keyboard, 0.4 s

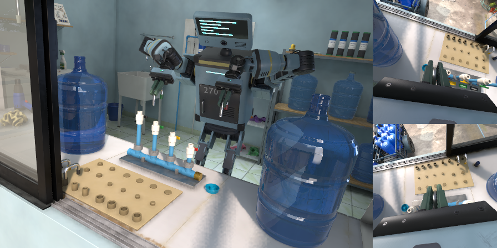R -123 221 1164, -30 74 -60, -89 0 45, 11. L 174 226 1085, -30 74 -60, -90 -1 44, 11. Base. Camera 608, 3 29 96, 100 -10 0

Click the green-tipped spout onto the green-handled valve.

R> x11 L> x11 B -41 11 -3.7
